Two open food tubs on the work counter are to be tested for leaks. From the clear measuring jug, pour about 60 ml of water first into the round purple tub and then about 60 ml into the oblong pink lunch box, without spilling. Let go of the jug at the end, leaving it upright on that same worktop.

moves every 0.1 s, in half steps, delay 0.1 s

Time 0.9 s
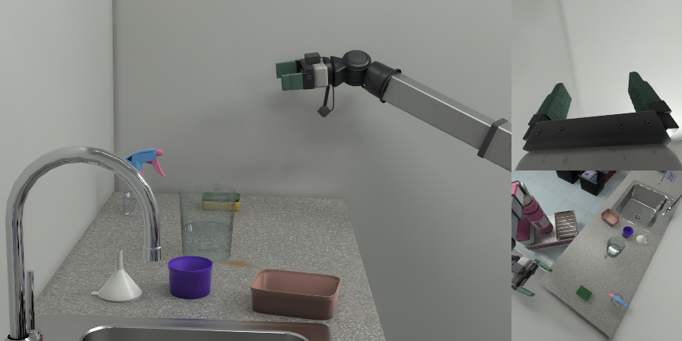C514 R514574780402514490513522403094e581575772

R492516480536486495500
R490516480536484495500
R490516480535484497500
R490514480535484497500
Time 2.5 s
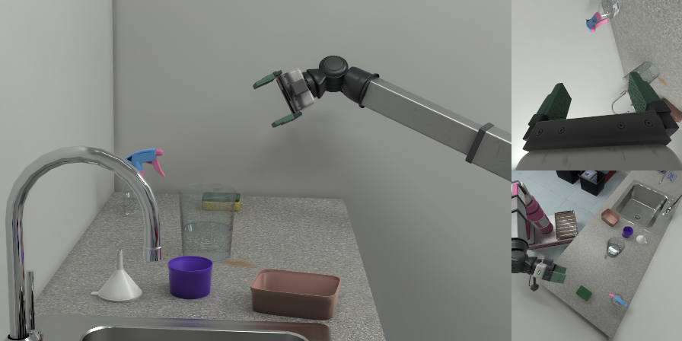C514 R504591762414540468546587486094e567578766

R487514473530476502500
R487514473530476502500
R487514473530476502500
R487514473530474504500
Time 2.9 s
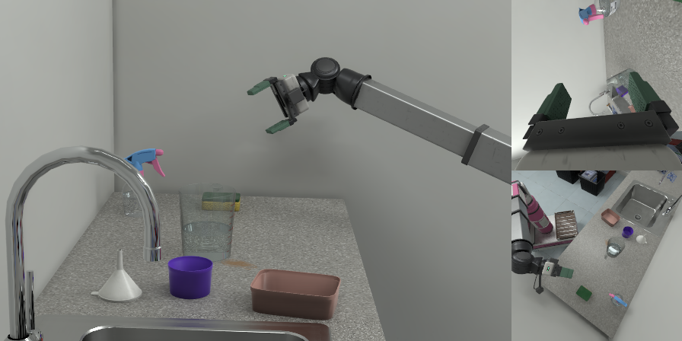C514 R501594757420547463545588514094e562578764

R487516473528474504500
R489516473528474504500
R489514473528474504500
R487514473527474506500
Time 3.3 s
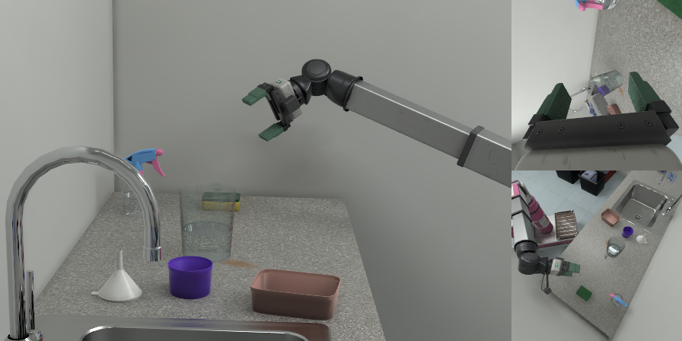C514 R499598753425552459538585536094e556579761

R487516473527472506500
R487516473525472505500
R487514475525472505500
R487514475525472505500
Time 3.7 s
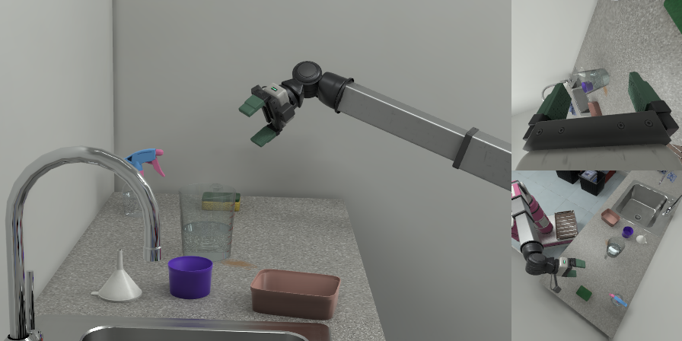C514 R496602747431557455525577559094e550580758

R489514473525472507500
R489516473523470507500
R489516473523470507500
R487514475523470507500
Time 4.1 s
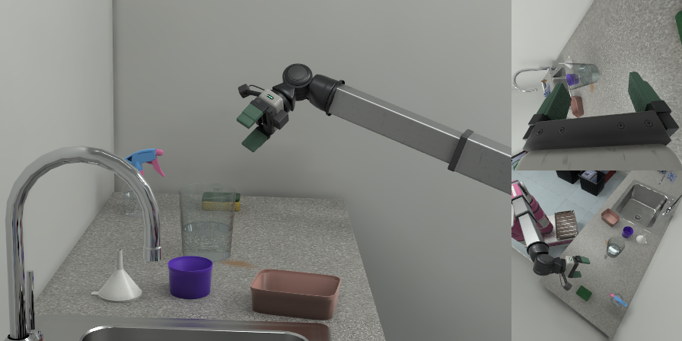C514 R493606742439563451505564577094e545581755

R489514475521468506500
R489514475521468508500
R489514475521468508500
R489514475521468508500
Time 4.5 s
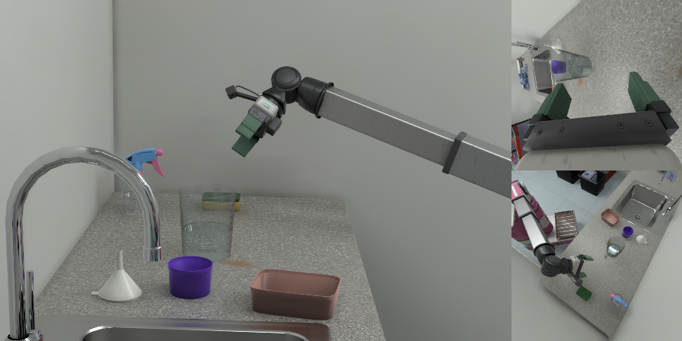C514 R491609737446567449485553584094e538583752

R491514476519468508500
R491516476519468508500
R490516478519468508500
R490516478517466507500
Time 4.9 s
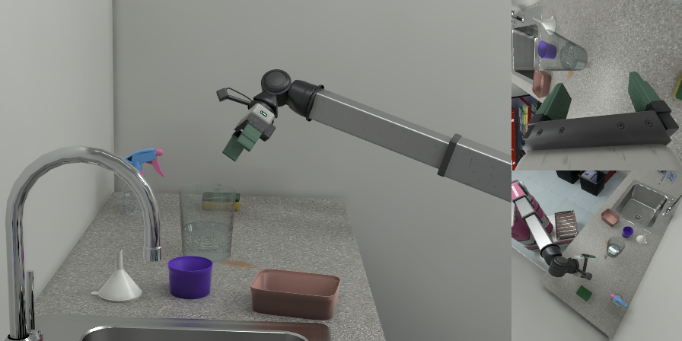C514 R488614732456572446460537584094e532584749

R490514478516466509500
R490514478514466509500
R492514478514466509500
R492514480514466509500
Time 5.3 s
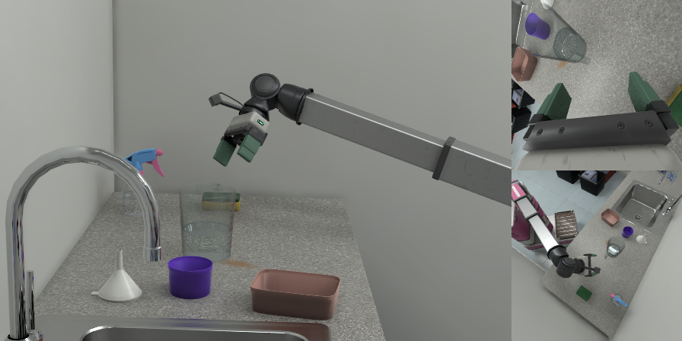C514 R486618728465575444438525574094e526586746

R491514482514464509500
R493514482513464509500
R493514482513464509500
R493516482510464510500
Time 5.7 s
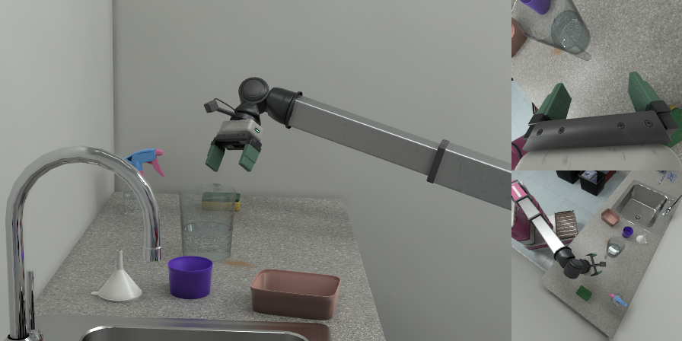C514 R485621725473578444421515559094e520588744

R493516482510464510500
R495514485509466508500
R495514485509466508500
R497512487507468507500
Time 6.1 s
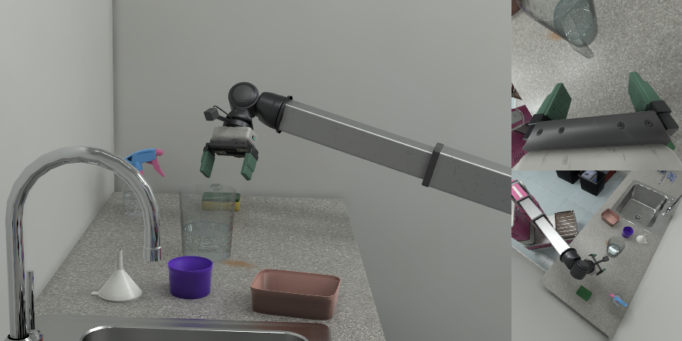C514 R483625722483581443406505535094e514590741

R498510489505474507500
R499506494505480505500
R499502496503488505500
R501498496502494502500
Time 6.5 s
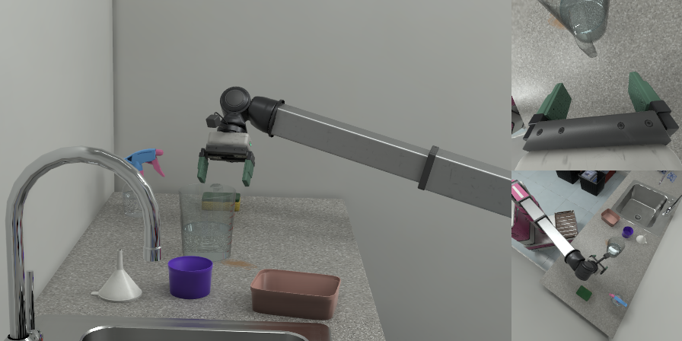C514 R483627720489582444402500520094e511591740

hold
hold
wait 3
R501494496
hold
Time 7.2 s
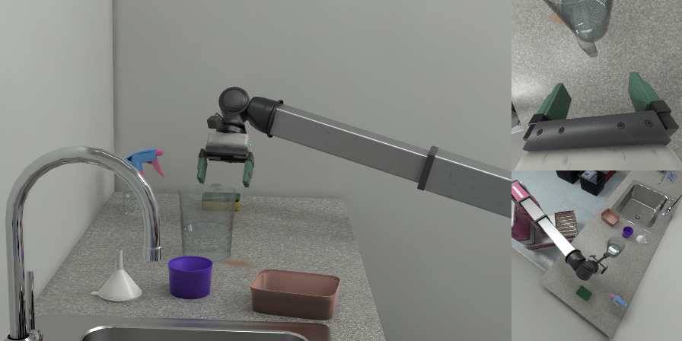C514 R483627720489582444402500519094e511591740

hold
hold
R500500492
R500506482498500500486
R499516465494500501500
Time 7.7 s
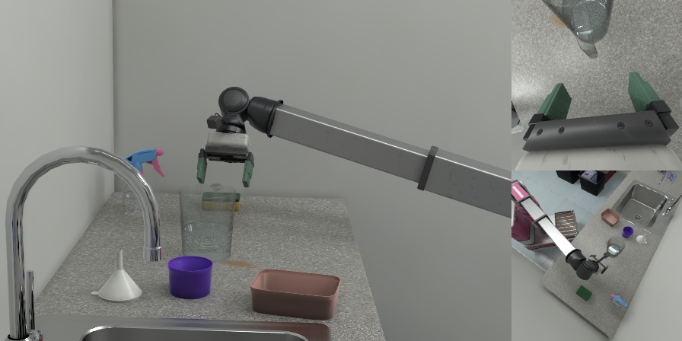C514 R483628719489582443402500519092e511592738

R497524453491500502468
R495528444489500502500
R493528444487500503489
R494526450491500502500
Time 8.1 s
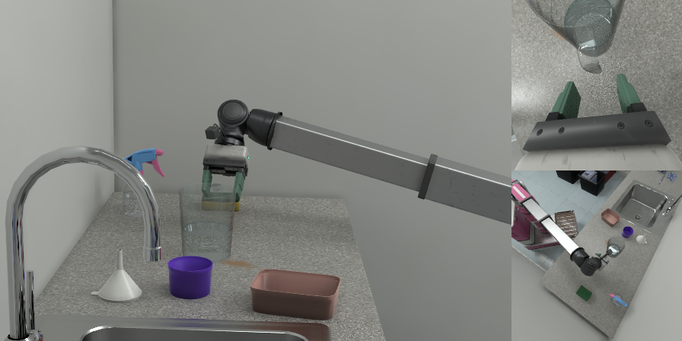C514 R482634708488577437402500519049e511600731

R495520456496500501500
R495516462
R498512471
R497506483
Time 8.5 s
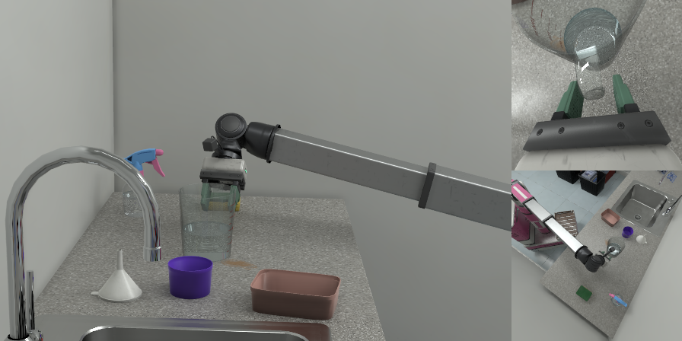C514 R481638700487576436402500519049e510604725

R498502491500500500497
hold
hold
R502496498500500500487
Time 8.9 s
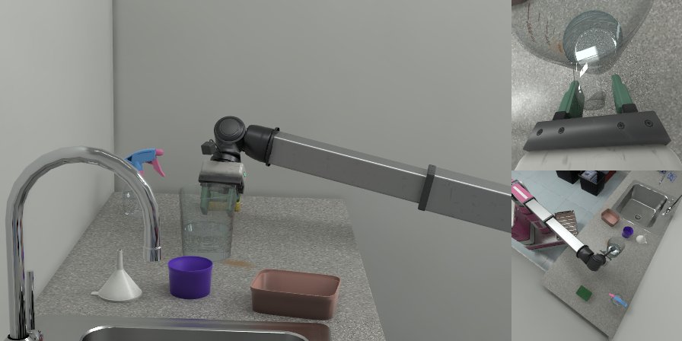C514 R480639699488575436402500519034e510605724

hold
hold
R500498498500500500467
hold
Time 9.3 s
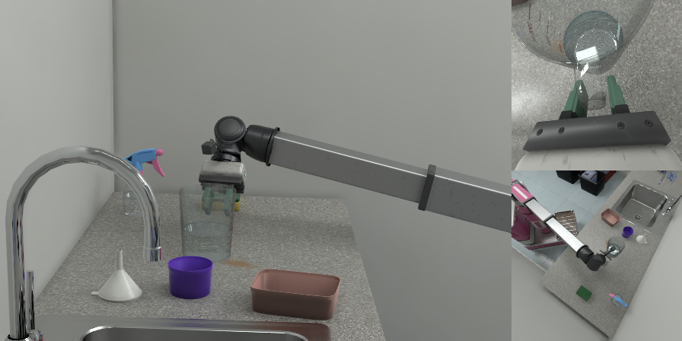C514 R480639699488575436402500519021e510605724

hold
hold
hold
hold
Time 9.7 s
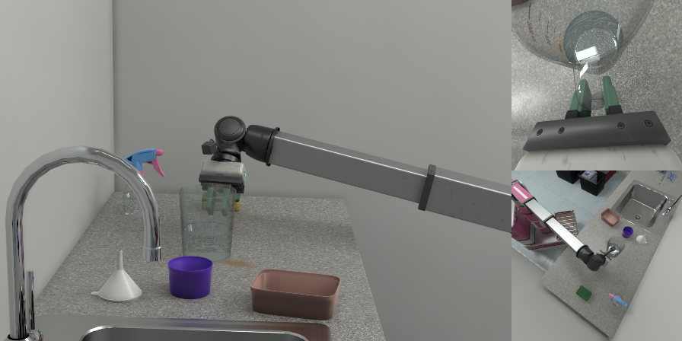C514 R480639699488575436402500519022e510605724

R500492498
R500484498
R500468498502500500500
R502454498504500501500
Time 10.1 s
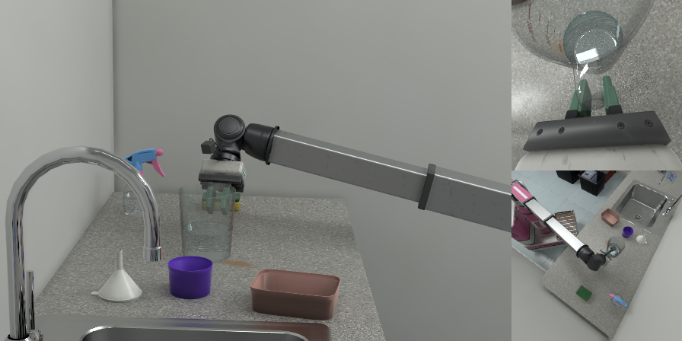C514 R480637699488577437402500519022e510602723

R502446498513500498500
R502440498519500496500
R500444490526500495500
R498452481527500495500
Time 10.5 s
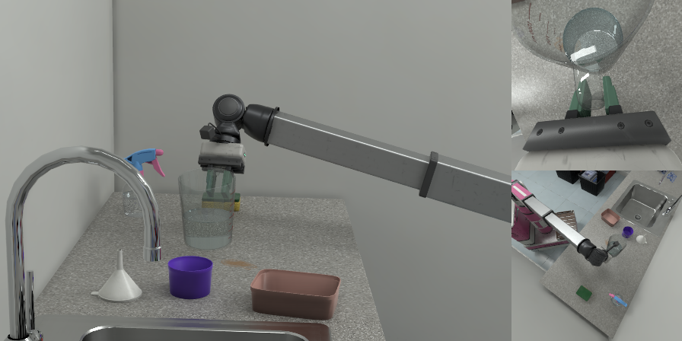C514 R480625699491588453402500519022e508589718

R496460471527500495500
R493464464526500495500
R491466451527496495500
R491468443527494495500
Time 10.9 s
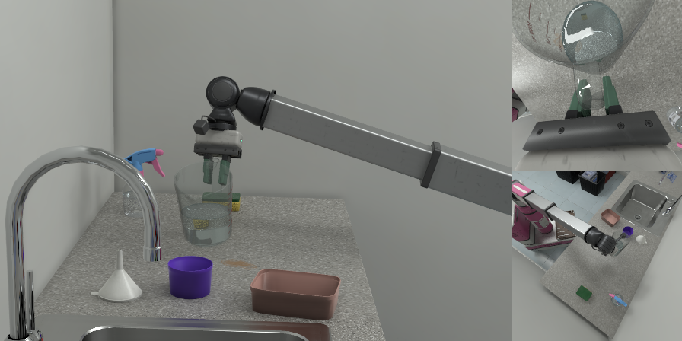C514 R479620692495596471402500518022e505579702

R489472433526492495500
R486474428525490497500
R486476428523490498500
R487480432519490498500
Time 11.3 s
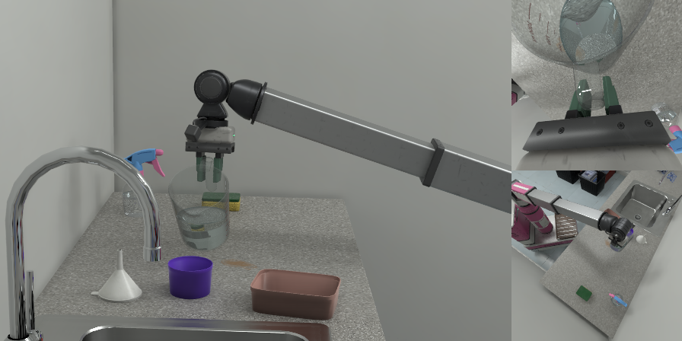C514 R476616678499600492401500512022e500573680

R491490443513490498500
R493498456510492500500
R498502471
R499502484502498500500
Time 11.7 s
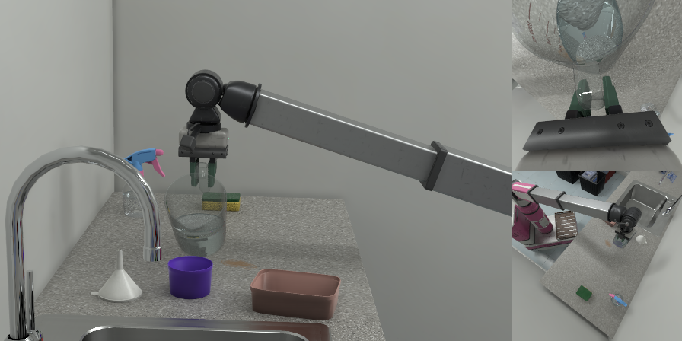C514 R474616669500600501400500506022e498573667

hold
hold
hold
hold
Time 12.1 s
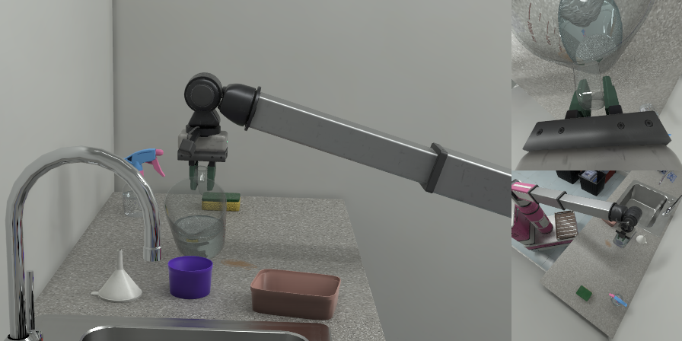C514 R474617668500600502400500506022e498574666

R500494498
hold
hold
hold
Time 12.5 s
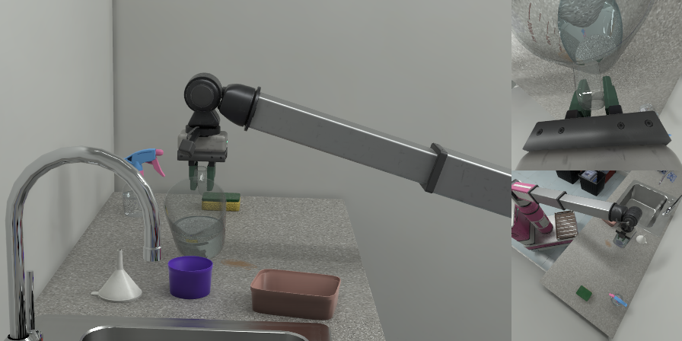C514 R474617668500600502400500506022e498574666

hold
hold
hold
hold
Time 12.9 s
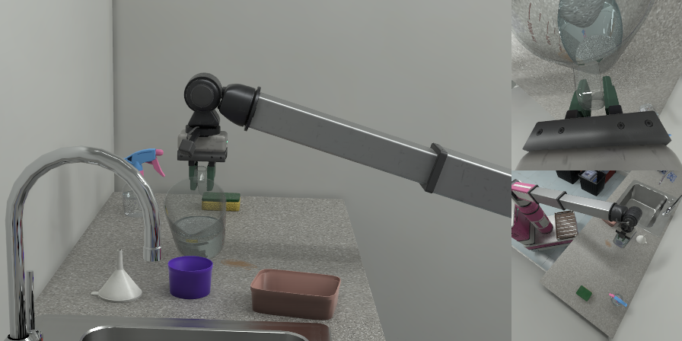C514 R474617668500600502400500506022e498574666

hold
hold
hold
R502490498500500500500
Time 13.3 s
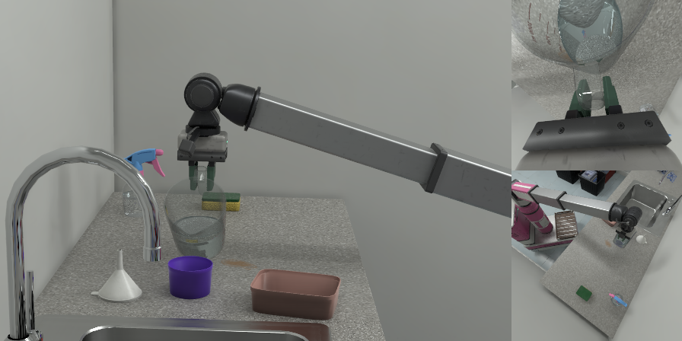C514 R474617668500600502400500506022e498574666

R500490498502500500500
R501490496506500499500
R501492494510500500500
R502490492512500500500
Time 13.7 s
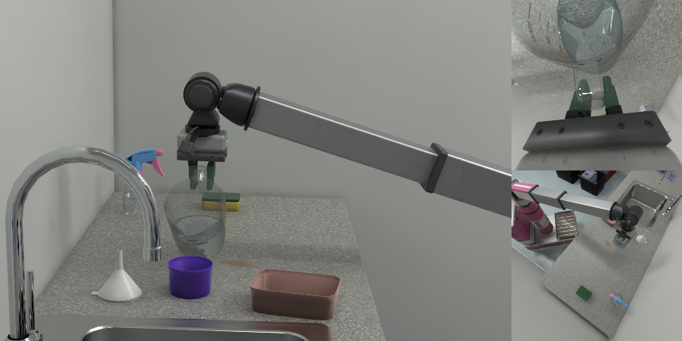C514 R474616668500600507400500506022e498574664

R502486492512500500500
R502482492513500498500
R502482492511500498500
R502484492510500500500
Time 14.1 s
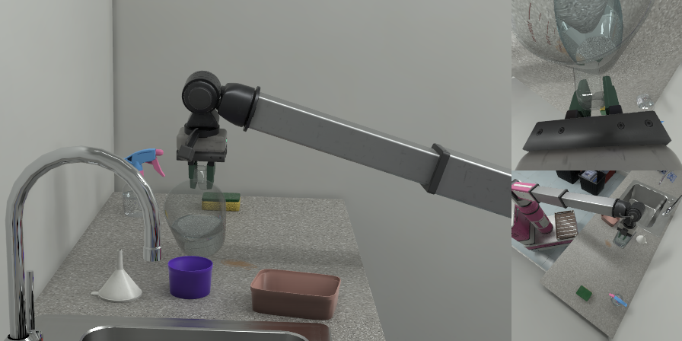C514 R474615667501599517400500506022e497572658

R502484492510500500500
R502486492506500499500
R501490494502500500500
R501492496
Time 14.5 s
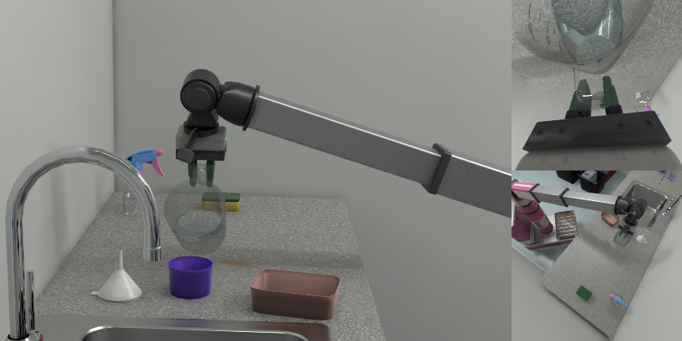C514 R474613666501597523400500506022e497572655

R501492496500500500500
hold
hold
hold
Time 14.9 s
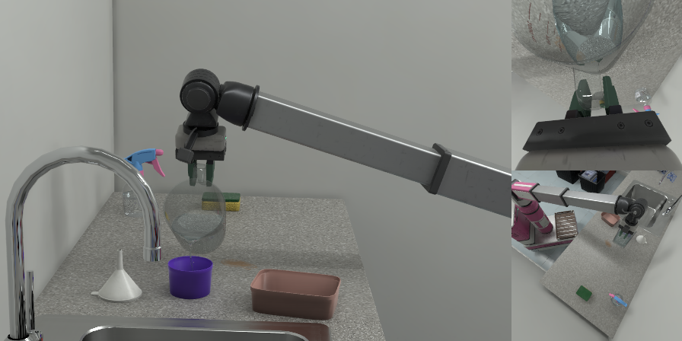C514 R474613666502597523400500506022e497572654

hold
hold
hold
hold
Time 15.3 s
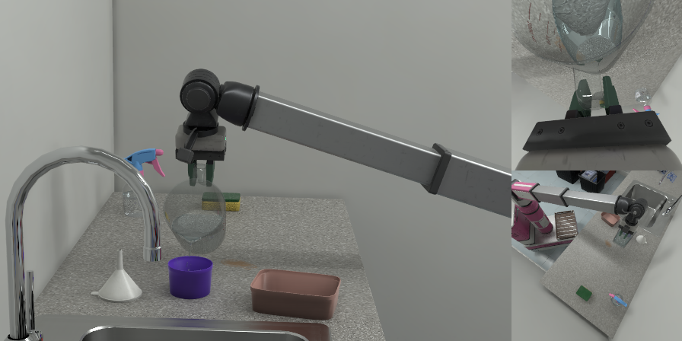C514 R474613666501597523400500506022e497572654

hold
hold
hold
R500494498500500500500
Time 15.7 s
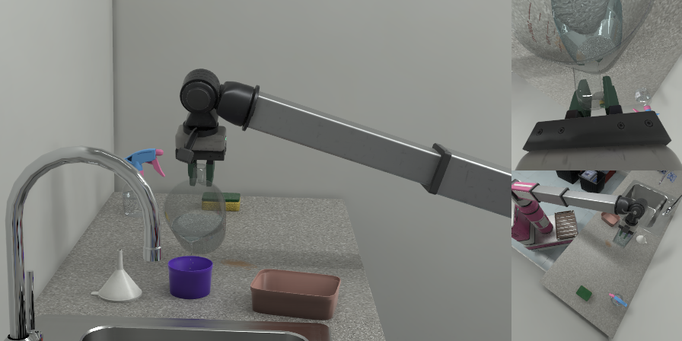C514 R474613666501597523400500506022e497572654

hold
hold
hold
hold
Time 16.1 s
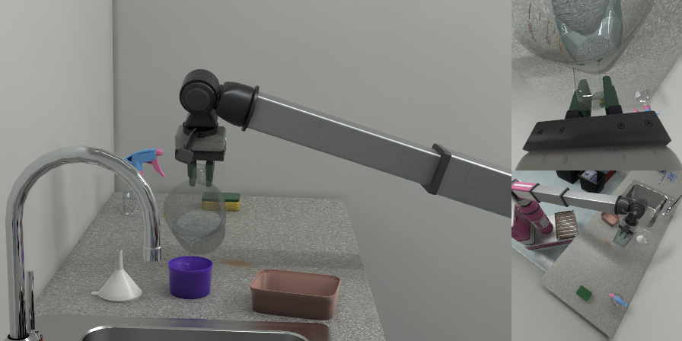C514 R474613666502597524400500506022e497572654

hold
hold
R502496500494500501500
R503502505489500502500
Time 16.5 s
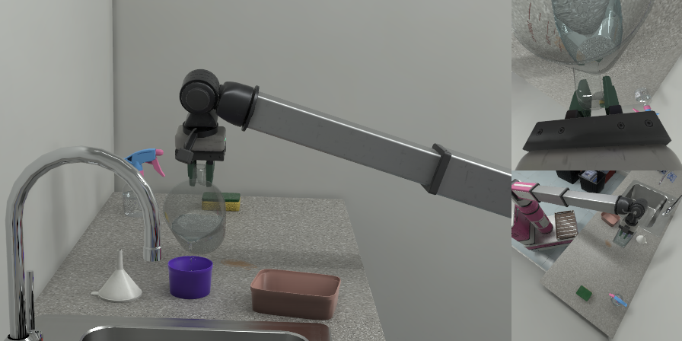C514 R474614666501598521400500506022e497572655

R503506507485500501500
R503508507484500501500
R503506507485500501500
R503504507490500500500
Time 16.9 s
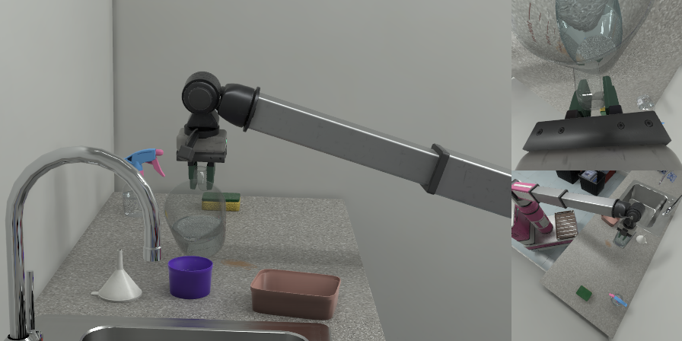C514 R474616668501599512400500506022e498574661

R502500502492500500500
R500498502492500500500
R500496500494500501500
R502494500494500501500
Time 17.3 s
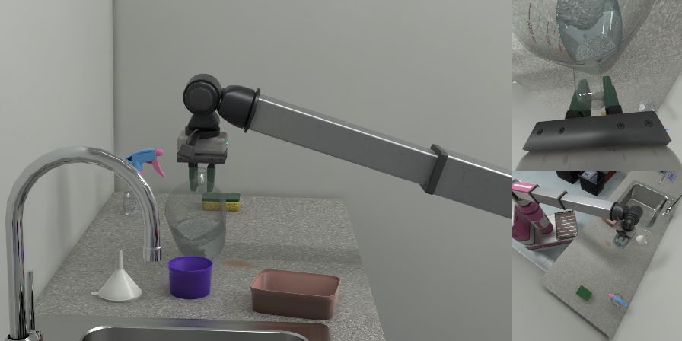C514 R474618669501600507400500506022e498575664

hold
R502492500496500501500
R502490498496498501500
R505484497498496500500
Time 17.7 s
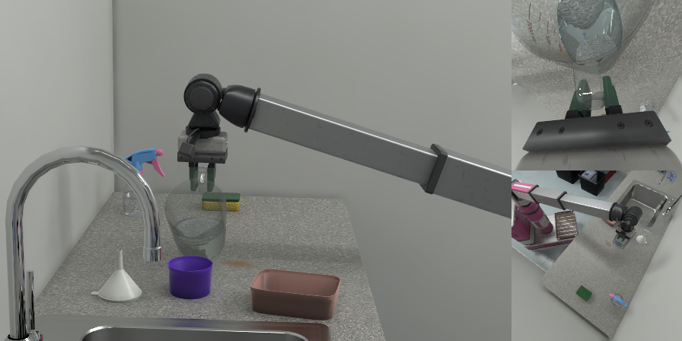C514 R474617669500600504400500505022e498574666

R514476493500494500500
R522470490498490500500
R538472485498486502500
R549476479498484502500
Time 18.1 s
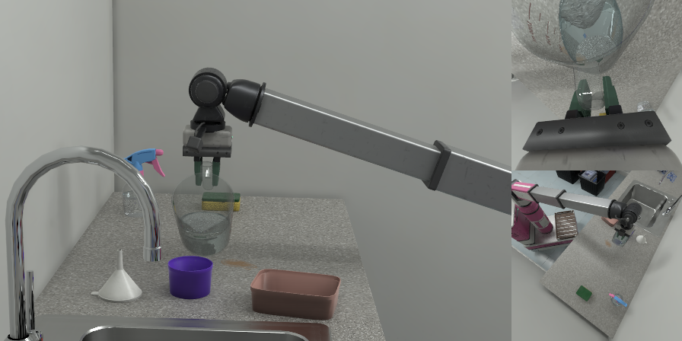C514 R478613668500600504400500498022e502571664

R562486476500482500500
R566494475498482500500
R569498473498484500500
R569498473498486500500
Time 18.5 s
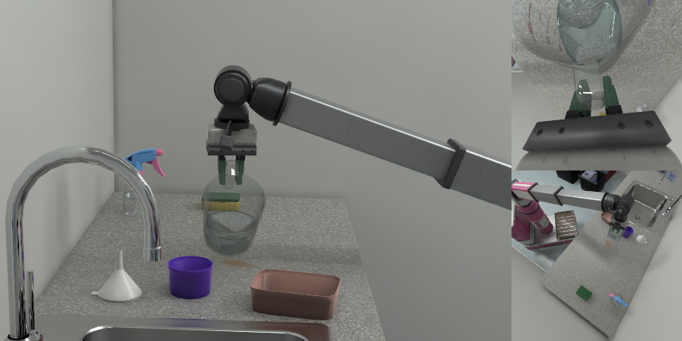C514 R492613663499600504401500486022e516570660

R569498473500488500500
R566500475500488500500
R560500475
R551502478
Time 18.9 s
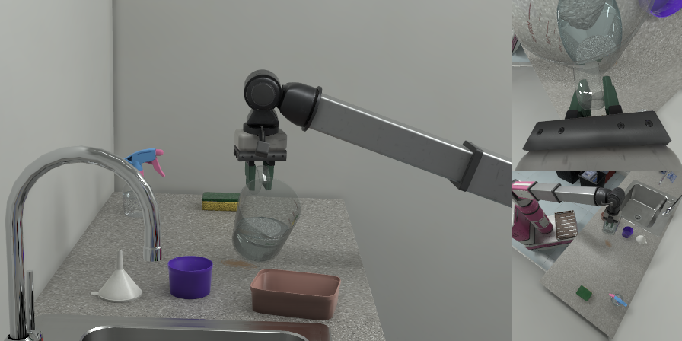C514 R505614658499600505402500478022e529572655

R540504484
R529506488
R518504491
R511502494
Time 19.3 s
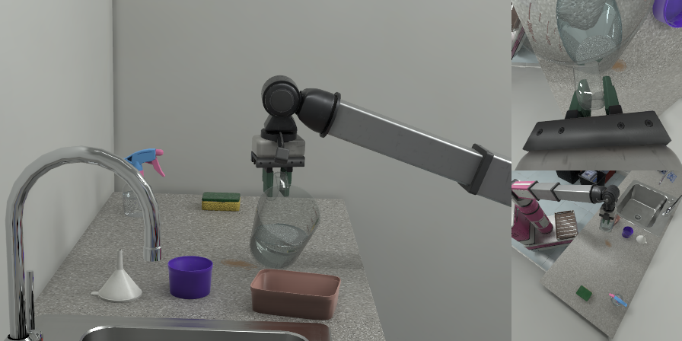C514 R512616655499600505402500478022e536574653

hold
hold
hold
hold
